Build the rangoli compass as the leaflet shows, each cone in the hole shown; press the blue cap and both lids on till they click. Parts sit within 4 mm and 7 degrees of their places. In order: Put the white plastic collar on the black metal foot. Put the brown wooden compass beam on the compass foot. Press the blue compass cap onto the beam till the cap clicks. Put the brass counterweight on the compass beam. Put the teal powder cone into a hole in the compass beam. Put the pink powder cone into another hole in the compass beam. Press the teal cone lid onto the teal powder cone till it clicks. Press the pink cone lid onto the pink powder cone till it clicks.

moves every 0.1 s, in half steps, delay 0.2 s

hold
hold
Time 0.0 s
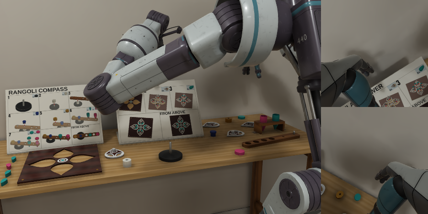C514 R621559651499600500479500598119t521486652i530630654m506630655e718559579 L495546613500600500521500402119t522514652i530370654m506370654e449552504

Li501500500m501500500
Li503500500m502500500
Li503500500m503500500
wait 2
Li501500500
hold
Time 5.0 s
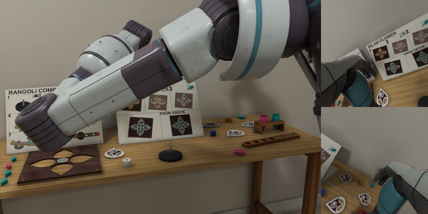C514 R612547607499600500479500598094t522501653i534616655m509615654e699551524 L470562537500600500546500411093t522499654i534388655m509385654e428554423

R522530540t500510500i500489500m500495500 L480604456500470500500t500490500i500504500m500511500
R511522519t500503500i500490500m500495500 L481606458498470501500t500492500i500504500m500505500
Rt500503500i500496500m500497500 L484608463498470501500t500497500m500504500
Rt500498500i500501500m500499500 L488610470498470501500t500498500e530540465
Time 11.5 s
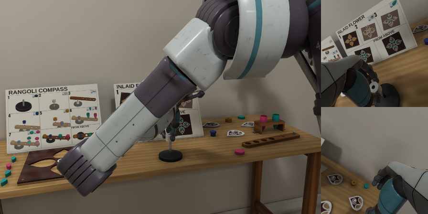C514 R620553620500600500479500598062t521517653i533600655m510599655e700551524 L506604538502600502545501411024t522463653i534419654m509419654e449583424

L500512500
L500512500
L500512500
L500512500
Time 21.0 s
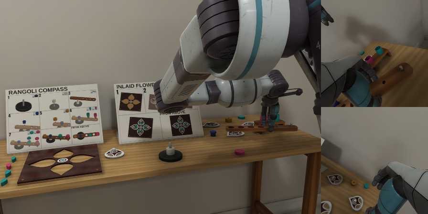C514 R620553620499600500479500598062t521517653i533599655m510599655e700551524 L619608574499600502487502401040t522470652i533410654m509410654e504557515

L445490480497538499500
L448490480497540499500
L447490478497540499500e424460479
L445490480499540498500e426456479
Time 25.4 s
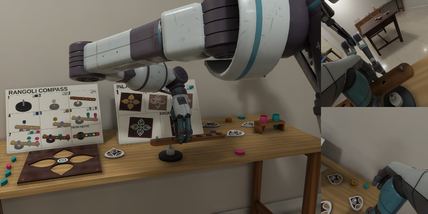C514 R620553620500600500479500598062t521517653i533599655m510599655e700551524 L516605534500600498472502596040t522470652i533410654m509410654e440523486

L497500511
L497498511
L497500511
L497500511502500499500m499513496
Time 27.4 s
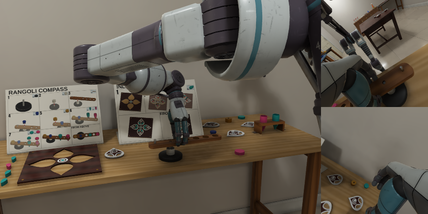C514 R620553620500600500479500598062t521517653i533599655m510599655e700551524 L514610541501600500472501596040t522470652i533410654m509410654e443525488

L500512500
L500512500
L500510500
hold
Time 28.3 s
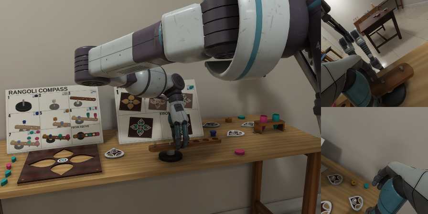C514 R620553620500600500479500598062t521517653i533599655m510599655e700551524 L514613541501600500472501596040t522470652i533410654m509410654e443527488

hold
Lt500500499i500499500m500499500
Lt500501500i500499500m500499500
Lt500503500i500496500m500496500
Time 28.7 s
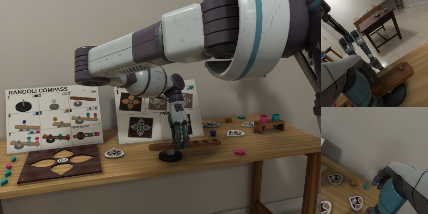C514 R620553620500600500479500598062t521517653i533599655m510599655e700551524 L514613541501600500472501596044t522473653i534408655m509408654e443527488

Lt500503500
Lt500504500i500498500m500498500
Li500501500m500501500
L502484503500502500500t500504501i500499500m500499500
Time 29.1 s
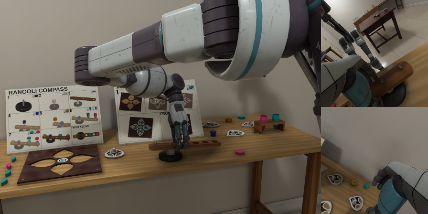C514 R620553620500600500479500598062t521517653i533599655m510599655e700551524 L514613541501600500472501596051t522475652i534404655m509404654e443527488

L508454509501506502500i500499500m500499500
L526440531502512503500i500499500e522470536
L551452560500518504500e554476570
L567474583499522505500e584488592
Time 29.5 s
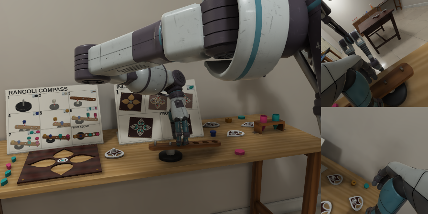C514 R620553620500600500479500598062t521517653i533599655m510599655e700551524 L515608543501600500475500597055t522480653i534404655m509404654e443525489

L574490593500524507500e598496595
L575494595502524508500e605494591
L575498592502524508500e612496584
L574500591502524508500e620480581
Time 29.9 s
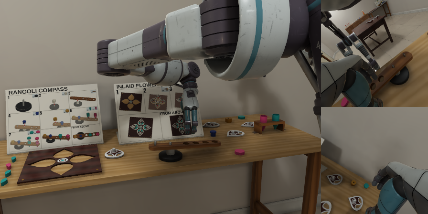C514 R620553621500600500479500598062t521517653i533599655m510599655e700551524 L528602559497600500490499599056t522480653i534404655m509404654e458522505

L574500591502526508500e628466579
L575504592502526508500e633474569
L574510593502526508500e643494558
R500500500500500500500 L571522590502524508500e650510546
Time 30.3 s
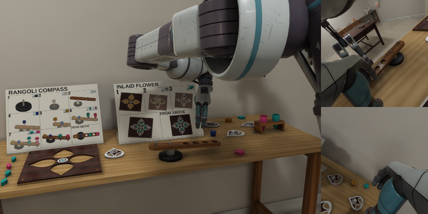C514 R620553620500600500479500598062t521517653i533599655m510599655e700551524 L543602577493600501507499600056t522480653i534404655m509404654e483519521

L567538586502524508500
L556554569504522507500
L539558549504520507500e617546503
R500498500 L521546527503514505500e572538496
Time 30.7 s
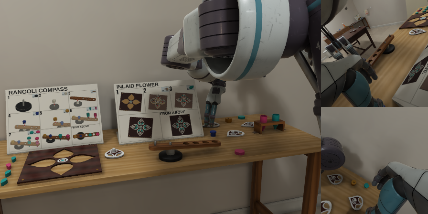C514 R620553620500600500479500598062t521517653i533599655m510599655e700551524 L557608595489599502524501597056t522480653i534404655m509404654e514520531

Le531520497
hold
L497500502
L500504500503500501500
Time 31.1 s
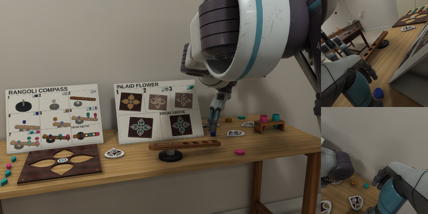C514 R620553620500600500479500598062t521517653i533599655m510599655e700551524 L561615600487599503531501595056t522480653i534404655m509404654e532527531

hold
L500500500
hold
L498506501
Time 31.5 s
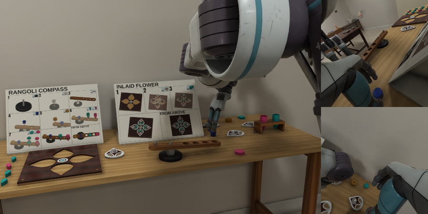C514 R620553620500600500479500598062t521517653i533599655m510599655e700551524 L561615600487599505531500595056t522480653i534404655m509404654e531527531

L501520502
L502530503499500498500t500496500i500503500m500503500
L503530501t500495500i500505500m500505500
L503522501i500505500
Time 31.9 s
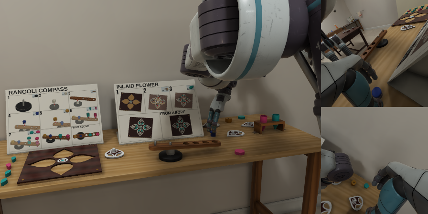C514 R620552620500600500479500598062t521517653i533599655m510599655e700551524 L561617600487599505531500595056t522480653i534404655m509404654e532528531

Li500501500m500501500
L498502501t500491498i500504499m500504499
Lt499500500i500501500m500500501
Lt500494499i500504499m500503499
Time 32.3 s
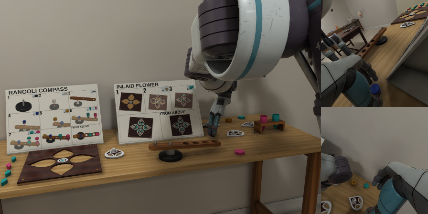C514 R620553620500600500479500598062t521517653i533599655m510599655e700551524 L562621601488599504531500595046t522475653i534408655m509408654e536531530

Lt500502501i500500501m500500501
Lt500497500i500503500m500504500
Lt500495501i500506501m500507501
Lt500491500i500509500m500510500
Lt500490500i500511500m500511500
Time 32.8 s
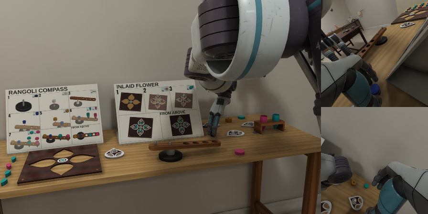C514 R620553620500600500479500598062t521517653i533599655m510599655e700551524 L561621601488599504531500595038t522471653i534412655m509412655e535531530

Lt500493498i500504499m500504498
Lt501484495i499507497m500507496
Lt502473490i498510496m499511494
Lt502474491i498512496m499513495
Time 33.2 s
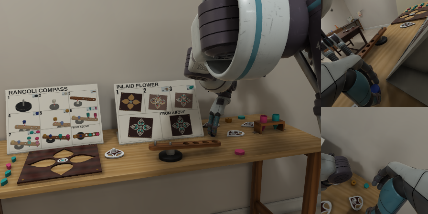C514 R620553620500600500479500598062t521517653i533599655m510599655e700551524 L561621601488599504531500595025t522465653i534420655m509419655e535531530

Lt501480494i499510497m499511496
Lt501484495i499509498m500510497
hold
hold
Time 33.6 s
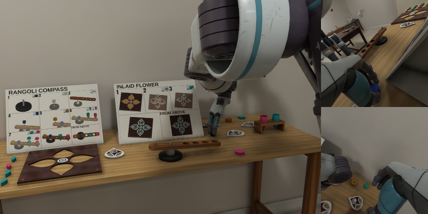C514 R620553620500600500479500598062t521517653i533599655m510599655e700551524 L561621601488599504531500595022t522462652i534420654m508419654e535531530

L498470497
L491438489
L472422470t501481494e397448504
L457432444t501478493i498510497m499511495e373454496
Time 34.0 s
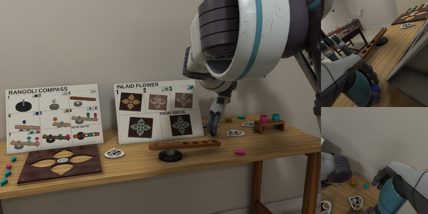C514 R621553621500600500479500598062t521517653i533599655m510599655e700551524 L561617600487599504531500595022t522463652i534421654m509419654e534530530

L441444431t501476492i498512496m499513495e363448487
L436460422t502474491e371448481
L433470417497496499500m500513495e378452474
L433474414496490498500e390448469
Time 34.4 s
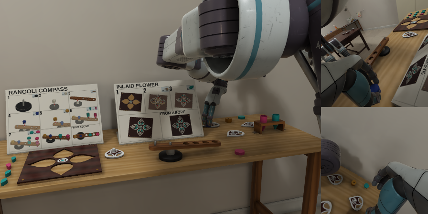C514 R620553620500600500479500598062t521517653i533599655m510599655e700551524 L552605589487599506532499595022t522462652i534421654m508420654e510520530

L431478413496482498500e393456462
L430478416496474498500e395470454
L429486415496468498500e394490445
L428484417496468498500e393490436
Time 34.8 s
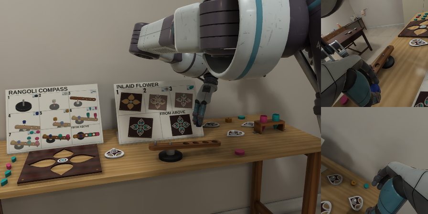C514 R620552620500600500479500598062t521517653i533599655m510599655e700551524 L538599573487599505524498597022t522462652i534421654m509420654e486509524

L429486415496468498500e398492433
L431492413496468498500e405496429
L432500415497468499500e408500423
L434508419497470499500e417504422
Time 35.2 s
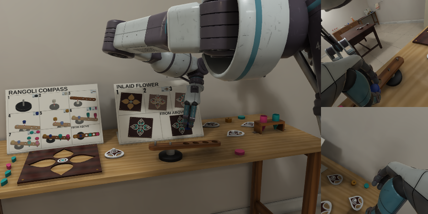C514 R620553620500600500479500598062t521517653i533599655m510599655e700551524 L524597556487599502502498600022t522462652i534421654m509420654e464507512

L447524432497474499500e438512437
L463526455497480499500
L481520476497488499500t501477493i498511497m499512496
L493508493t500483495i499508498m500509497
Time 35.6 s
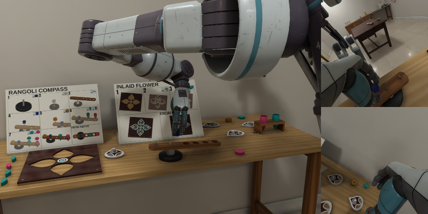C514 R620552620500600500479500598062t521517653i533599655m510599655e700551524 L512599541487599499483499598022t522462652i534421654m509420654e447507497

hold
hold
hold
L496500500
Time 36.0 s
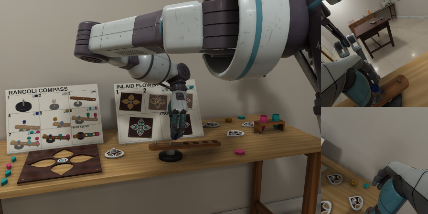C514 R620553620500600500479500598062t521517653i533599655m510599655e700551524 L510601539488599498479500598022t522463653i534421654m509419654e445508494

L491500501
L488502500
L487502498
L487502498
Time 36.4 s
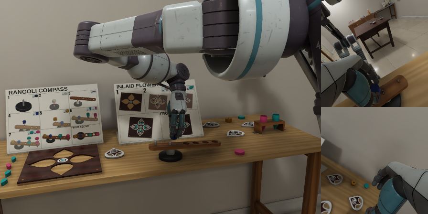C514 R620553620500600500479500598062t521517653i533599655m510599655e700551524 L509601539488599498479500598022t522463653i534421654m509419654e444508494

L490502499499500498500
L491506501
L491508501
L493510500
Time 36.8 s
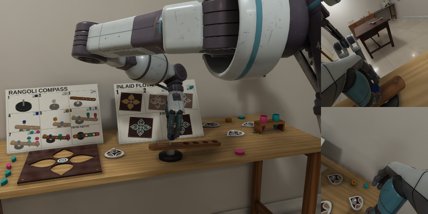C514 R620552620500600500479500598062t521517653i533599655m510599655e700551524 L507601539488599497479500598022t522463653i534421654m509419654e443509493

L497510499
L500510500
L500510500
L500510500
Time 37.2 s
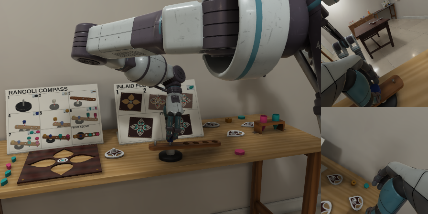C514 R620553620500600500479500598062t521517653i533599655m510599655e700551524 L506603539488599497479500598022t522463653i534421654m509419654e443510492

L500512500
L500510500
L500510500e503498505
L500506500
